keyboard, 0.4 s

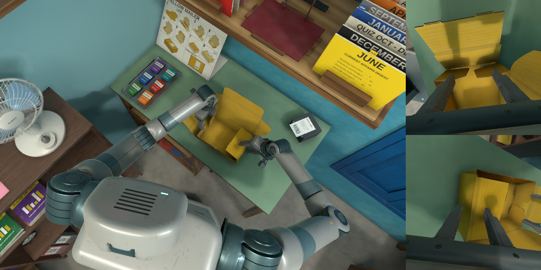R 219 1286 409, -41 86 29, -71 -50 50, 49. L 26 1282 553, 4 100 -4, 59 1 81, 87. Base. Camera 1369, 0 94 35, 100 0 0

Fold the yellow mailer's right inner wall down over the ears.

R> a7 f4 w6 k4 l6 L> z2
